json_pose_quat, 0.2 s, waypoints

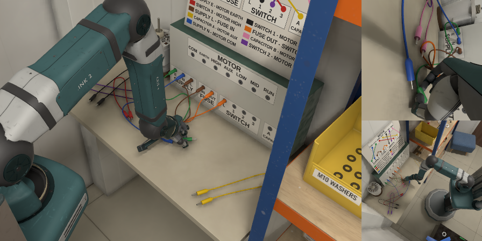R 574 -189 801, 16 -52 -84, 96 29 0, 1, tips 17 34 107, 19 57 108, 7 44 66. Base. Camera -258 -393 1717, 69 19 -70, 27 -96 1
{"arm": {"position": [0.574, -0.189, 0.801], "rotation": [0.229, 0.570, 0.771, -0.168], "gripper": 0.001, "thumb": [0.017, 0.034, 0.107], "index": [0.019, 0.057, 0.108], "middle": [0.007, 0.044, 0.066]}, "base": [0.000, 0.000, 0.000]}

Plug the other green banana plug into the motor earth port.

{"arm": {"position": [0.575, -0.190, 0.800], "rotation": [0.292, 0.520, 0.779, -0.193], "gripper": 0.000, "thumb": [0.018, 0.040, 0.104], "index": [0.020, 0.051, 0.105], "middle": [0.007, 0.044, 0.064]}}
